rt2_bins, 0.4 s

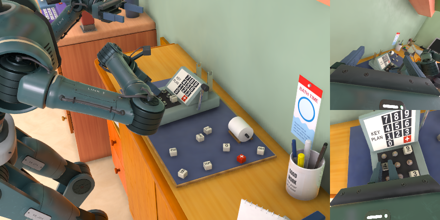R 442 -9 840, 65 9 -76, 15 -99 1, 18. L 426 172 1039, 68 -73 -7, -73 -68 7, 110. Base. Camera 127 -1144 1524, 25 80 -55, 95 -32 -4

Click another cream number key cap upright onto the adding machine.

0 128 128 129 128 127 128 178 128 128 128 128 128 128 0 128 128 128
